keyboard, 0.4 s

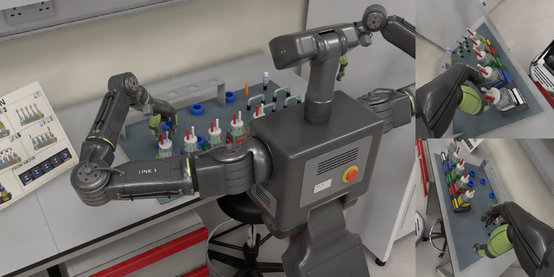R 366 754 1322, 0 100 1, -97 0 26, 52, tips 15 13 125, 24 80 125, 6 80 126, -10 40 65, -21 39 59. L -142 846 1142, -3 100 1, -85 -2 -53, 17, tips 15 -29 124, 24 -61 125, 6 -61 125, -10 -41 61, -21 -40 55. Base. Camera 1038, -1 60 80, 100 2 0

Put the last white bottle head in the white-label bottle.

L> d1 f4 x15
